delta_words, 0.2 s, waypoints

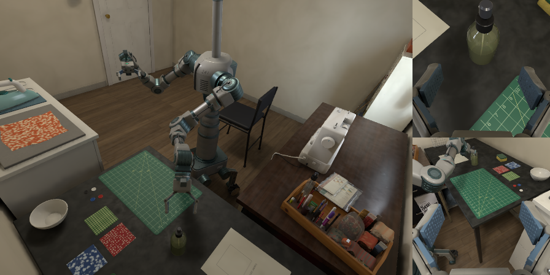R -382 545 1186, 34 21 -92, -94 0 -35, 96. L -23 773 489, 4 64 -77, -100 0 -5, 96. Base. Camera 864, 6 62 79, 99 -10 0

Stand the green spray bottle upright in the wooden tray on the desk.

R right 0 L right 0 B500500500
